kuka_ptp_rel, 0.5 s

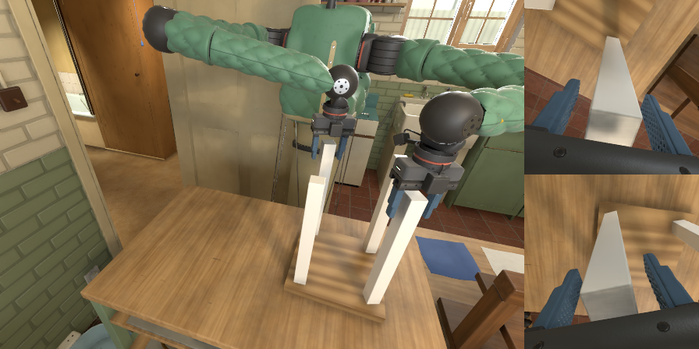R joints 99 14 -101 118 -87 79 -103, 540 156 353, 0 -1 -100, -43 90 -1, 66. L joints 88 64 -90 111 88 -88 73, 722 373 353, 0 0 -100, -43 90 0, 66. Torso joints 931. Camera 1242 252 700, -78 -34 -53, -41 91 3

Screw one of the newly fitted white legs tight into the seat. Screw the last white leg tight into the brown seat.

R: PTP_REL {A1 -0.03, A2 0.18, A3 0.00, A4 -0.22, A5 0.13, A6 0.09, A7 -0.31}
R: GRIP(25.8)
L: PTP_REL {A1 -0.06, A2 -0.14, A3 0.10, A4 -0.13, A5 0.08, A6 -0.05, A7 1.29}
L: GRIP(25.8)
